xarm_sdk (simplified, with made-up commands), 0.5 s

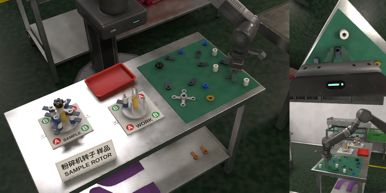R 703 223 727, -1 0 -100, 66 -75 -1, 23. Base. Camera 1450 -664 1802, -59 35 -73, 54 84 -3
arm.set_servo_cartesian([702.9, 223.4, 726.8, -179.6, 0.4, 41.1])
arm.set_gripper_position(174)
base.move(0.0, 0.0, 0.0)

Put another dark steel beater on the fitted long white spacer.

arm.set_servo_cartesian([691.1, 169.1, 780.3, -180.0, 0.2, 41.2])
arm.set_gripper_position(127)
